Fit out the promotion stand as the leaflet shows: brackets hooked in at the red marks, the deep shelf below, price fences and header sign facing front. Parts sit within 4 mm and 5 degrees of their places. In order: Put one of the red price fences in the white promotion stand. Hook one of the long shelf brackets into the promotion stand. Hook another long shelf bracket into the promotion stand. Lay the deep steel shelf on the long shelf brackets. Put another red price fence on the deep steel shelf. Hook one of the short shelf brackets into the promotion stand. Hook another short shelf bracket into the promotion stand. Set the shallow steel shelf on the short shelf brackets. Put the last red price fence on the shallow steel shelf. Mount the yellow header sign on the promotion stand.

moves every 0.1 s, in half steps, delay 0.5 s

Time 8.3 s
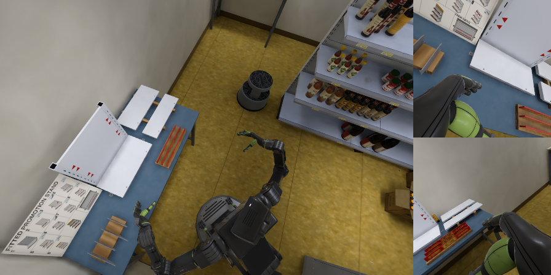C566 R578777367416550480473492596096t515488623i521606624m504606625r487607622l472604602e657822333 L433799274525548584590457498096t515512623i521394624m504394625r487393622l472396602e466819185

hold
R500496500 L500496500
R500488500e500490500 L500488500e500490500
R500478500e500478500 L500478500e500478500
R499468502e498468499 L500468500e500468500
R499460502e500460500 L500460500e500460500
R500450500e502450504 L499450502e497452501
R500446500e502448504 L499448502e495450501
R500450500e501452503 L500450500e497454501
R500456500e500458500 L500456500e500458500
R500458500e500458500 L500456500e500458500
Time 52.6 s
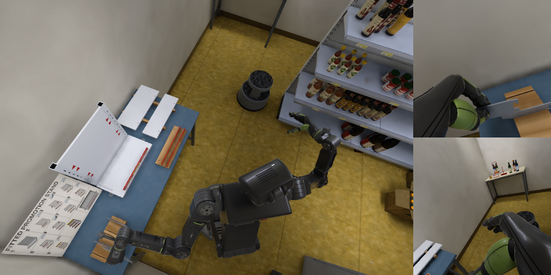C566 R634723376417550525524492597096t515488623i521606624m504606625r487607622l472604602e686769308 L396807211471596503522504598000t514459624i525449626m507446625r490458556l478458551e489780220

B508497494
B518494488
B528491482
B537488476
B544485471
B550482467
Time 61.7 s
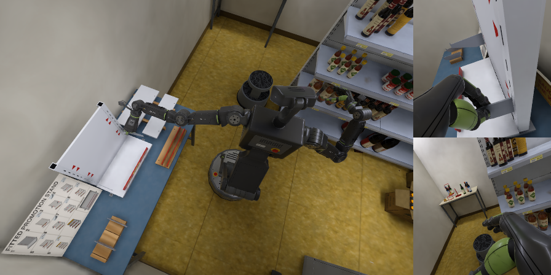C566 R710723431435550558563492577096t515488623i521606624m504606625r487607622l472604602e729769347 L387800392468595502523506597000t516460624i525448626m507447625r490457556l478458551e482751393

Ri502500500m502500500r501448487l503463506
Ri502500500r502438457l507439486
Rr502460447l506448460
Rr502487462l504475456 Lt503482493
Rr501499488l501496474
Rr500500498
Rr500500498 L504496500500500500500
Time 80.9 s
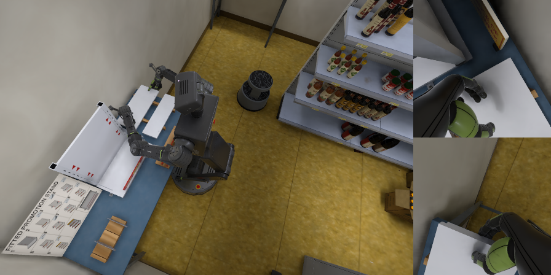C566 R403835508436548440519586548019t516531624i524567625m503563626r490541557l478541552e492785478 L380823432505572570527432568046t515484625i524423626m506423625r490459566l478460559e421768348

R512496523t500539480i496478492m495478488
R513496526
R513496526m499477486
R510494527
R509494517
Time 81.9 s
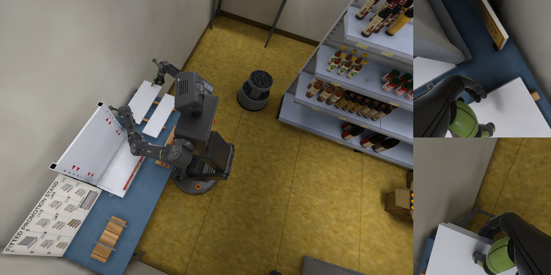C566 R408835521435547440519586548019t515532624i523567625m505563626r490543556l478542551e490780483 L380823432505572570527432568046t515484625i524423626m506423625r490459566l478460559e421768348

Rt500498500i500502500m500502500
Rt500496500i500503500m500504500
R501494498t500490500i500508500m500510499r500499502l500499501
Rt500489500i500509499m500509498r500496504l501497503
Rt500493501i500506500m501505499r500499505l500499504
Rt500498501i500498500m501500500r500499503l500499503
Rt500501500i500495500r500501504l501499505
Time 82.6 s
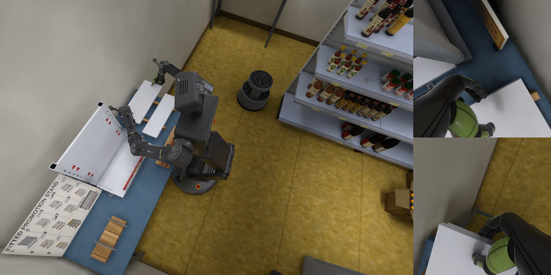C566 R409835522436548441519585549024t516529624i523570626m505566627r490543556l478542551e490780484 L380823432505572570527432568046t515484625i524423626m506423625r490459566l478460559e421768348

Rm500499500r500500504
Rl501500504
Rr500500502l500500502
R504498505
R510498519r500499502
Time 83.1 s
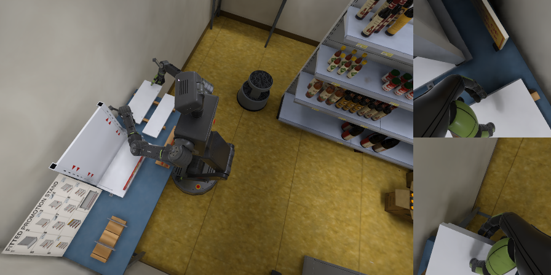C566 R409835522436549441519585549041t515519625i523577625m506574626r490541561l478540555e490779484 L380823432505572570527432568046t515484625i524423626m506423625r490459566l478460559e421768348

R514494529503498499500t500496500i501503500m500504500
R516490528505498496500
R513486517507496492500
R508482502510492490500i500501500
R503478490514490487500
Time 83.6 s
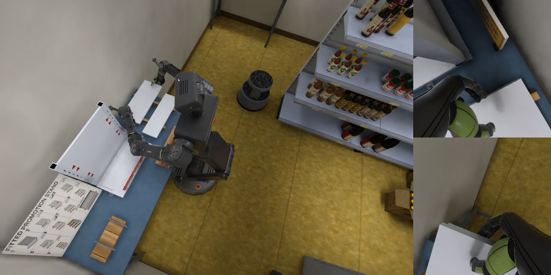C566 R409835522436549441519585549038t515520624i523574625m506573625r490541565l479539559e490779484 L380823432505572570527432568046t515484625i524423626m506423625r490459566l478460559e421768348

R504478486515490486500
R505478487515492486500
R504480489514492487500
R503480490511492488500
R503484490510492490500
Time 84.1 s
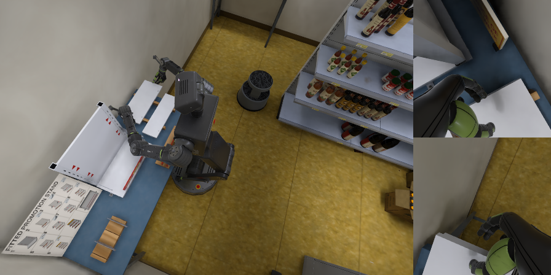C566 R412833528442556441522580555045t515517624i524577625m506577625r490540566l479539560e489776487 L380823432505572570527432568046t515484625i524423626m506423625r490459566l478460559e421768348

R502486492
R503494495502498497500
hold
hold
hold
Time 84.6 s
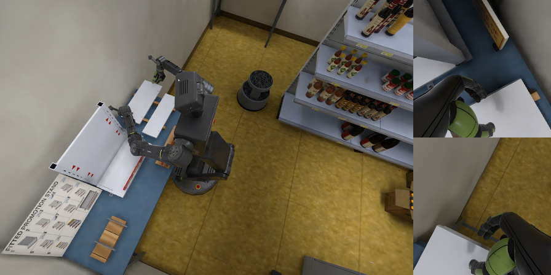C566 R413829525454570445527570567045t515517624i524577625m506577625r490540566l479539560e491776487 L380823432505572570527432568046t515484625i524423626m506423625r490459566l478460559e421768348

hold
hold
R500494496
hold
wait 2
R502506497 L500512493e497494501
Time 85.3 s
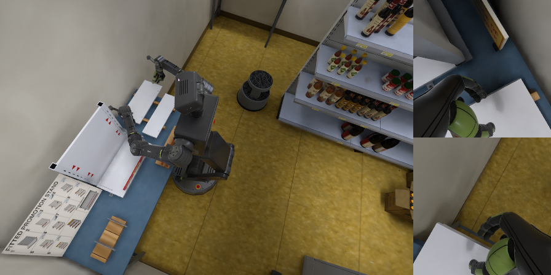C566 R413828525456572446527568568045t515517624i524577625m506577625r490540566l479539560e491776487 L380823432505572570527432568046t515484625i524423626m506423625r490459566l478460559e421768348

R500518496 L497526489e497494498
R500526493500498500500 L495536488e501500503
R499526490 L498540492e503502506
R496518486 L503540499e505498515
R497512482 L504536505e506494522
R495504481 L508522514e506490526
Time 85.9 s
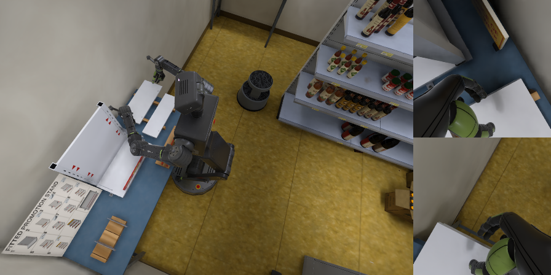C566 R413829525456572446527568568045t515517624i524577625m506577625r490540566l479539560e490776487 L380825431505572569527432568046t515484625i524423626m506423625r490459566l478460559e421767348

R496500479 L510508519e506488529
R496496479 L511498520e506488529
R496496484 L511496518e507490525
R497496489 Le504492516
L505498503
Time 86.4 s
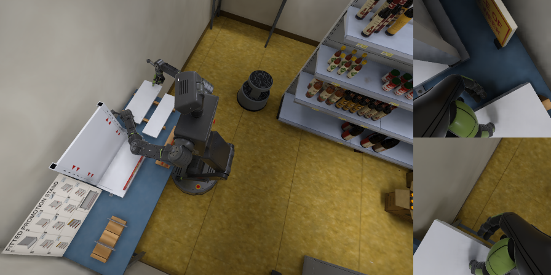C566 R412835522457572445526568569045t515517624i524577625m506577625r490540566l479539560e489777485 L379835431506571570527432568046t515484625i524423626m506423625r490459566l478460559e421767350

L503498502r500501500
Rt500505500i499500500m500495500 Lt500494500i500506500m500505500
hold
Rt500505500m500495500 Li500501500m500505500
Rt500504500m500495500 Lt500495499m500504500
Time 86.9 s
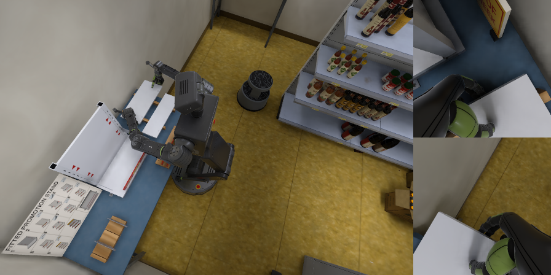C566 R411835519457572446527568569046t515517624i524578625m506577625r490540566l479539560e490779484 L381837436505572569527432568046t515484625i524423626m506423625r490459566l478460559e422765355

Ri501500500m500495500 Lt500500499m500504500
Rt499503500m500499500 Lt500501500m500504500
Rt499500500m500498499 Lm500505500
Rt501516496i499491499m500491497r500500498l500500499 Lt501493499i499505499m500503499
Rt503531489i498483497m500483493r500500497l501500497 Lt502475494i499514497m500510496r500500498l501500498
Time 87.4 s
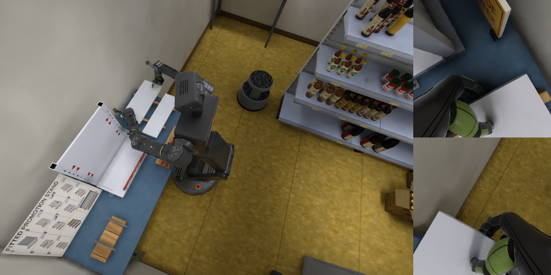C566 R411835519457572446527568569039t516521624i523579625m506573625r490540566l479539560e489779484 L381837435505572569527432568038t515479625i524425626m506427625r490460566l478460559e422765355

Rt505540482i498478495m499478490 Lt504461485i498521495m499517492r500500497
Rr500500497l501501497 Lt504460483i498523494m499520491l501499497
R500498496t505540482i498478495m499477490r500500497l501501497 Lt505459482i498524493m499522490r500500497
Rr500500497 Lr500500497l500500498
Rt504538482i498477494r500500497l500500498 Ll500500498
Lt504460482r500500497l500500498
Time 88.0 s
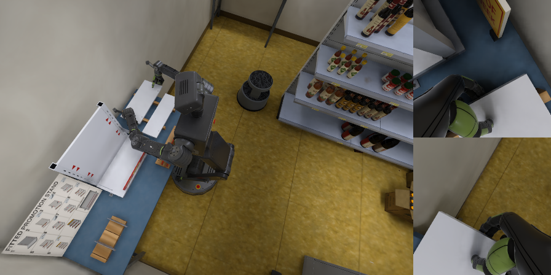C566 R411835519457572445527568568032t516526624i523576625m507569625r490540564l479539558e489779484 L381837436506572570527432568032t515476624i524426625m506432625r490460565l479460558e422765355

R500496496i498478495r500501497l500500498 L503494502
R500484496 L503484502496500502500r500499497l500499498
R499468495 L505468503e486476504
R499450495t504537483m498476489r500501498l500501499 L505450503e480468498
R501438494 L506434501r500499498l500499498e481468496
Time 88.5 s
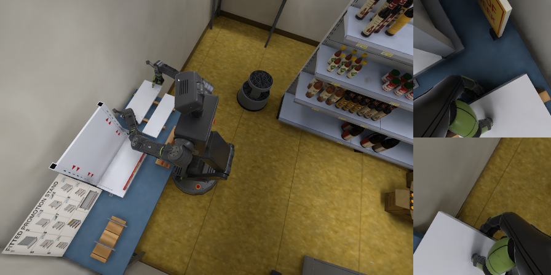C566 R411835519456570444526569567029t516528623i524575625m507569625r490540560l479540554e489779484 L381837436506570571526430567029t515474624i524427625m506433625r490460561l479460554e422765354

R510432490503500502500 L512420500494504503500e480466495
R521428484501504503500i498477494r499501499l500501499 L515408497491506504500e481466496
R534434478496506502500 L521404496487506506500r500499499
R540436475494506503500 L524400495486508508500
R542440471494508503500 L526400494486510508500
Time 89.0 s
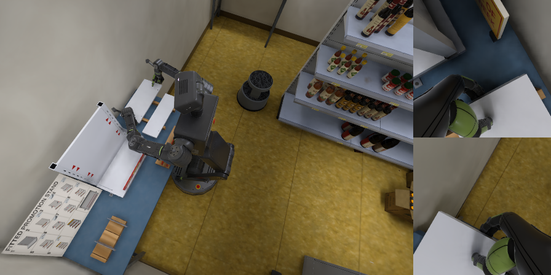C566 R411829519456571444526569567029t516529623i524576625m506569626r490542557l479540552e491778486 L381830436506570571526430567029t515474624i524427625m506433625r490459558l478459552e418761351

R542438471495508504500e543500509 L526400494486510508500
R542438471495508504500e546494513 L527402493486508508500
R542438471496506502500e551482520 L529404494489508507500e486438513
R538440474498506503500e554470527 L528412495489508507500e489436512
R536444474498506503500e556464528 L526420494489508507500
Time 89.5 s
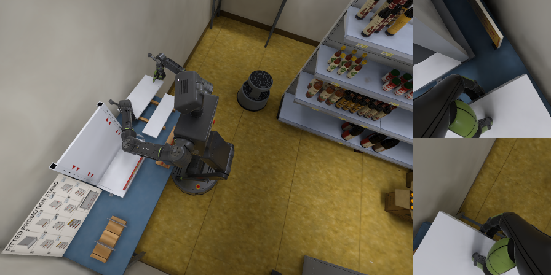C566 R419812515452565442527574561029t516529623i523576625m505569626r490543556l478542551e502779488 L385808434507575566531435570028t515474624i524427625m506433625r490457556l478458551e412752347

R526456478e541468521 L523438497492506507500
R517468482502502501500e524478514 L517456498493504505500
R507480488e511486509 L510474499t503462483
hold
hold
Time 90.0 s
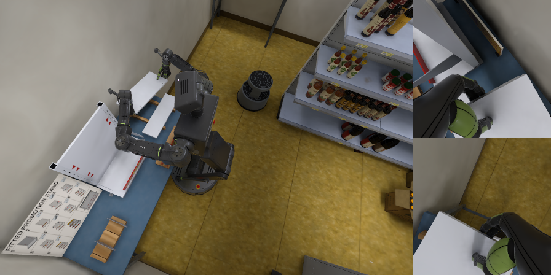C566 R429798509444558441527580553029t516529623i523576625m505569626r490543556l478542551e517774493 L390785431508580559539443572028t515473623i524427625m506433625r490457556l478458551e409739346

Rt503536484
hold
B496505499
B490514496
B483524493
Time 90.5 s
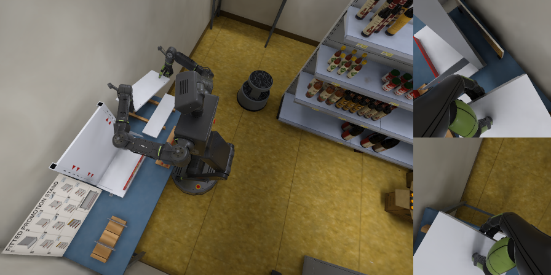C566 R432793507443556440527582551029t516529623i523576625m505569626r490543556l478542551e521771494 L392778430508581557541445573028t515473623i524427625m506433625r490457556l478458551e408736346

B476533491
B470540489
B466546487
B464551485
B462553485
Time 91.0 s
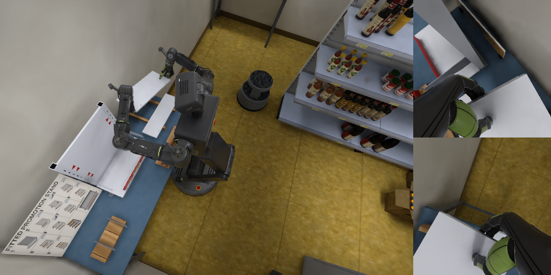C566 R436794502442556441527582550029t516529623i523576625m505569626r490543556l478542551e524771488 L395778426509582557542445573028t515473623i524427625m506433625r490457556l478458551e410736341

B462553485
Lt502462483 B463552486
B466548487
B469542488
B475535490
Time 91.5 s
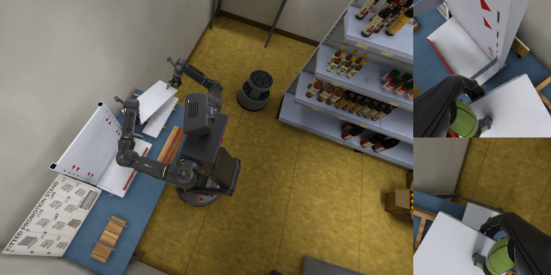C566 R453793476439556444530582549029t516529623i523576625m505569626r490543556l478542551e540771458 L408778402511581557545445570028t515473623i524427625m506433625r490457556l478458551e419736317

B482526493
B488516495
hold
hold
hold
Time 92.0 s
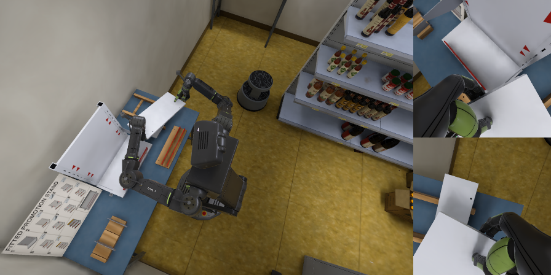C566 R468792449436556447532582548029t515529623i523576625m505569626r490543556l478542551e554771429 L420777378514581557548445568028t515473623i524427625m505433625r490457556l478458551e427736294

hold
hold
L508492493
R501492491
hold
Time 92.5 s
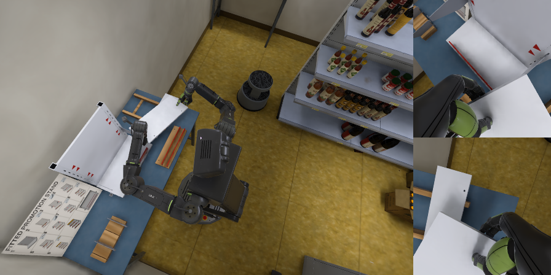C566 R470793446436556447532582547029t515529623i523576625m505569626r490543556l478542551e556771424 L421778375514582556549445568028t515473623i524427625m505433625r490457556l478458551e428736290

hold
hold
R487488483507498495500t502535484i498476493m501476488e495484513 L496496486498502503500
R474482469508498493500e488472521 L486496469499500502500
R460478454509496492500e471476522 L475496451501498498500
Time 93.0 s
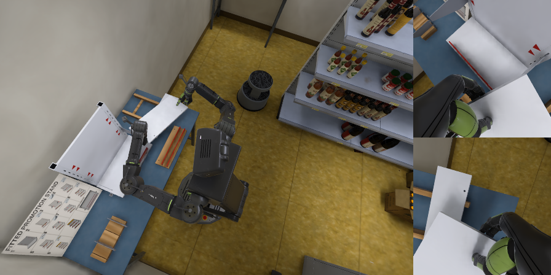C566 R470793446436556447532582548029t515529623i523576625m505569626r490543556l478542551e557771423 L422778374514581556549445568028t515473623i524427625m505433625r490457556l478458551e428736289

R450476443510494490500e456476523 L467494442500496496500t502463484m500523489
R441476438510494490500e443476523 L462496434500496496500
R439474437510492490500e433476519 L460494433500496496500
R440476435511492488500e427476518 L462494434500496496500
R440476435511494488500e422474515 L462494434500494496500
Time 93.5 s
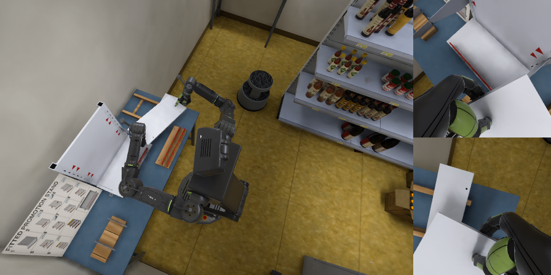C566 R467792443437557447533581548029t515529623i524575625m509569626r490543556l478542551e556769425 L419778371515581557548444568028t514473623i524427625m506432625r490457556l478458551e427736286

R440476435511494488500t504535485i497478494e416474509 L462494434500496496500
R439476434510492490500e412470505 L460492433500496496500
R437480433510492490500e410472499 L460494433500496496500t504464484m496524488
R437482433511492488500e406472492 L460492433500494496500
R437482433511492488500e403474483 L462492434500494496500
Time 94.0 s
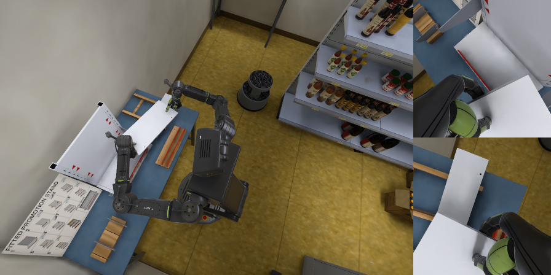C566 R452787428445563445536577553029t515529623i524575625m509570626r490543556l478542551e543764430 L407778353517578560539439568027t514472623i525428625m509432626r490457556l478458551e423738269

R439482434510492490500e406474478 L462492434499496497500i497523494m502525487
R437486433510492490500t505535485e404478470 L462492434497496498500
R437486433510492490500e406472467 L462492434497496498500
R437488433510492490500e406466462 L460490433497494498500
R436490435509494492500t506535485m496474487e409470454 L460492433496494500500t505466485
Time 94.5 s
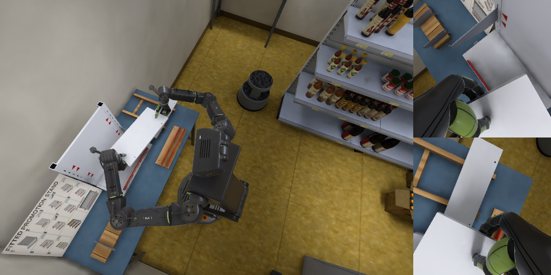C566 R435782411454568443538573556029t515529623i524575625m509570626r490543556l478542551e519756430 L394778333519574564529433568026t512471623i524427625m503432626r490457556l478458550e423739250

R435494437511494493500 L460494438495496501500
R436498440511492493500 L458496441495496501500
R440504444509492492500 L458500448495496501500
R445510455511494493500t508535485 L461506459495496501500
R459514472 L470508476495498501500t506466485m493525486
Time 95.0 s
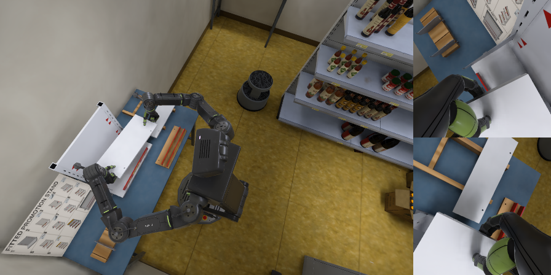C566 R418780395461570440538571559029t514529623i524575625m509570626r490543556l478542551e499750423 L383777315520572566521431569025t514470623i524428625m512432626r490457556l478458550e424738240

R474516485512498495500 L481510493
R490510494 L494502503495500504500
hold
hold
hold
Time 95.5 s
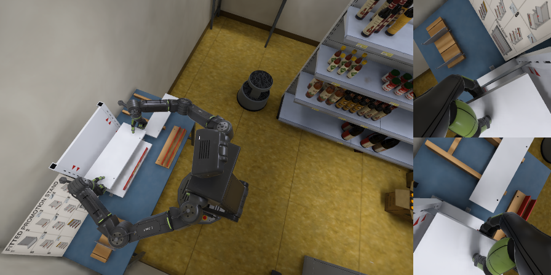C566 R403783383466571439537570561029t515528623i524575625m509570626r490543556l478542551e483748410 L371780302519572567516430570025t514470623i524428625m508432626r490457556l478458550e425738237

R496498495509498492500 L499496506493500500500
R490498497508498486500 L493500508491498495500
R487498499508498482500 L491502508492498491500t504465484
R488500497507498481500 L493504508492498491500
R488502497507498483500 L493506508492498491500
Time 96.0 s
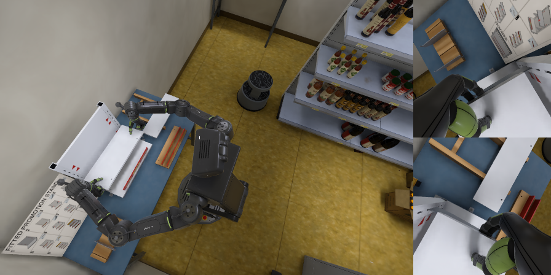C566 R401784383466571439537570561030t517528623i523577625m509569626r490543556l478542551e482748408 L370781301519572567516430570025t515471623i522428625m499434625r490457555l478458550e425738238

R489506498508498486500 L493508508492500493500t503465485m506523487
R493510500 L495508509
R496512500 L495508509494500503500
R493510500 L494504510t502465484
R492504502t505528490i499483496m497480491 L494498510t501473490i499517496m504520490
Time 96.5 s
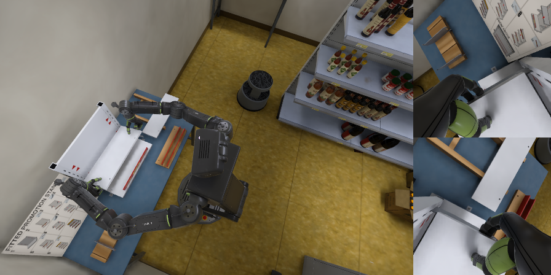C566 R397785383475573436545567559030t517528623i523576625m509569626r490543556l478542551e475742400 L367784301526571566507431572025t515471623i522428625m499435625r490457555l478458550e423737247

Rt502510498i500494500m499493498 L498494508t501491498i500506499m502507497
Rt501499500i500501500m501501500 L502494508t501501500i500499500m499499500
R501500498t502497500i500503500m501503500 Lt501503500i499497500m498497500
Rt502494500i500504500m501504499 Lt501505500i499496500m498496499
Rt501485500i500509499m499509498r500500503l500499504 Lt501515501i500489500m502489499r500501502l500502503
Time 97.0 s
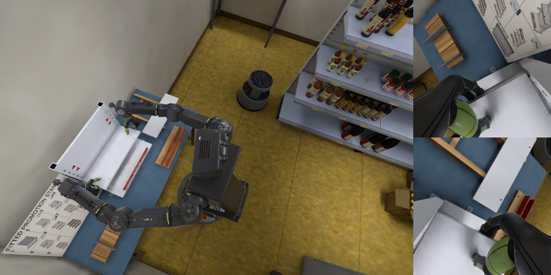C566 R395787384477573436546566559030t515528623i523576625m508569626r490543556l478542551e471739394 L364787302527570566506431572025t514471623i523428625m501434625r490457556l478458550e422737253

Rt500485501i500509500m498508498r500499503l500499503 Lt500513501i501489500m503489499r500502508l500501503
Rt499492501i500506500m498506498r500498507l501498505 Lt500508501i502491500m506492499r500502506l500501504
Rt499499501i500498501m498501499r500499503l500500503 Lm505497499r500501503
R508494502t499502500i500492500m498499499r500500502l500501503 L504492498m505501499r500500502l501502504
R508492502i500491500m499497499r500500502l500500502 L502492497i500501500m505503499
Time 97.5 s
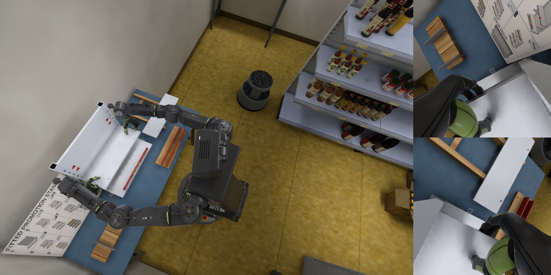C566 R394788384478576438547564561044t516521623i523583625m509577626r490542556l478541552e470738392 L364787303527572564507432573041t515478623i522419625m500425626r490458556l478458551e422736255

R508490502t500501500m499496500 L504490498i500503500m504505499r500500502l501501503
R506488501i500495500m500496500r500500502 L504488498i500505500m502506499r500500502
R506488501m500496500r500500502l501500501 L504488498i500506500m501507499l500500502
R506490501i500496499r500500502l501500501 L503488499i499506500m500507499
R504492500i500496499m501497500 L503490499i499505500
